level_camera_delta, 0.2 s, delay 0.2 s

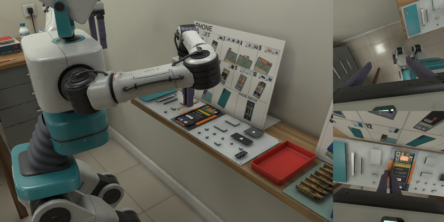R 60 527 1044, 0 100 1, 60 0 -80, 9. L -299 351 1295, 0 100 0, 45 0 -89, 128. Base. Camera 569, -2 47 88, 100 4 0

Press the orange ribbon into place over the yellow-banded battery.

R527512462499500500499 L500500500500500500500 B500500500
